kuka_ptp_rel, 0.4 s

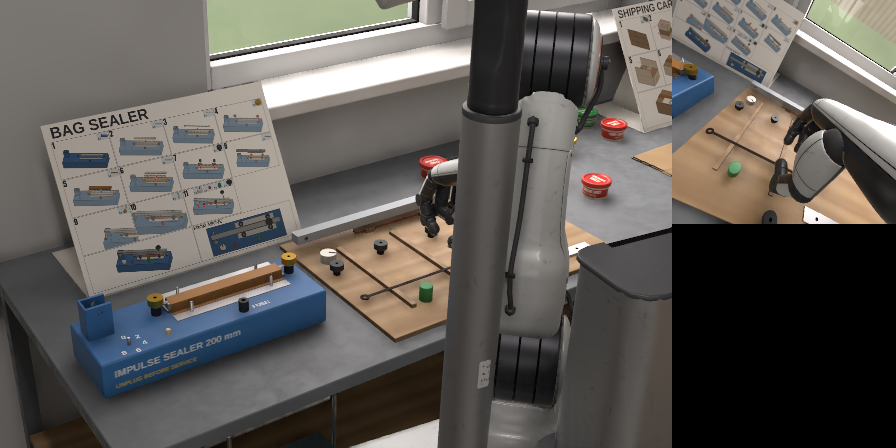R joints 38 4 124 41 48 -93, 517 -178 78, 1 16 -99, 99 12 3, 16, tips 24 40 154, 24 94 157, 9 62 105, -14 57 94, -30 55 84. Torso joints 388. Base. Camera -729 631 887, 80 -39 -47, -43 -90 1

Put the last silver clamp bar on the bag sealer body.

PTP_REL {A1 10.60, A2 8.06, A3 -8.20, A4 -3.20, A5 7.63, A6 -9.40}
GRIP(16.1)
